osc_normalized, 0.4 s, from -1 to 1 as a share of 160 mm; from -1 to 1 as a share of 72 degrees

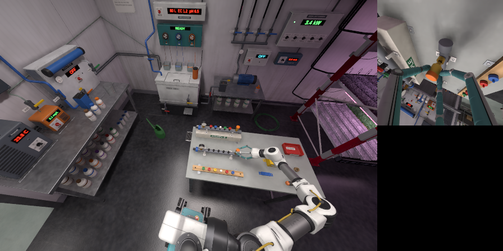R 628 -246 98, 19 66 -73, -98 19 -8, 18, tips 0 -35 201, 3 2 197, -6 2 198. Base. Camera 51 11 1120, 58 18 -80, 30 -96 -1

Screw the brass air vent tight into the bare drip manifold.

[0.000, 0.002, -0.043, 0.000, 0.000, 0.000, 0.97, 0.000, 0.000, 0.000, 0.000, 0.000, 0.000, 0.000, 0.000, 0.000, 0.000, 0.000, 0.000]
